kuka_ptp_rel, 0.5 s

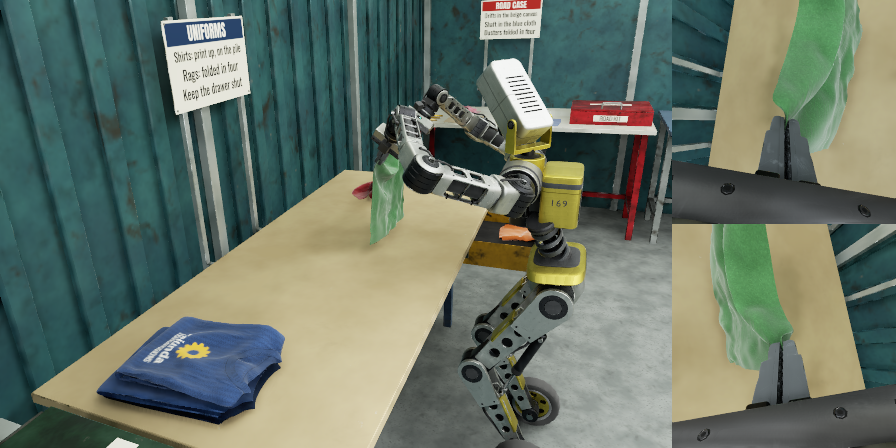R joints 100 45 -60 105 89 -88 -34, 487 -135 1155, 53 37 -76, 83 -2 56, 2. L joints 117 42 -84 103 96 -74 -33, 491 88 1148, 52 -37 -77, -82 4 -57, 2. Torso joints 350. Base. Camera -102 1711 1620, 40 -84 -37, -91 -41 -5

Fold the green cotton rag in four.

R: PTP_REL {A1 0.56, A2 -0.81, A3 0.21, A4 -0.97, A5 -0.29, A6 0.01, A7 -1.58}
R: GRIP(1.1)
L: PTP_REL {A1 0.61, A2 0.61, A3 0.48, A4 0.26, A5 -0.36, A6 -0.36, A7 1.20}
L: GRIP(1.9)
